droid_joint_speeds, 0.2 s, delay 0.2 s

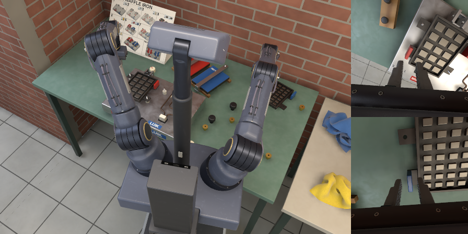R joints 2 74 -19 37 -2 68 25, 674 -279 873, 0 0 -100, -53 -85 0, 30. L joints 10 27 -16 82 -13 63 -14, 481 420 1041, 0 1 -100, 8 -100 -1, 24. Torso joints 580. Base. Camera -559 -105 2096, 60 14 -79, 21 -98 -1

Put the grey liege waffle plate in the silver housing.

[0.01, 0.03, 0.00, -0.04, 0.00, 0.01, 0.00, 0.73, 0.00, 0.00, 0.00, 0.00, 0.00, 0.00, 0.00, 0.78, 0.000, 0.000, 0.000, 0.00]
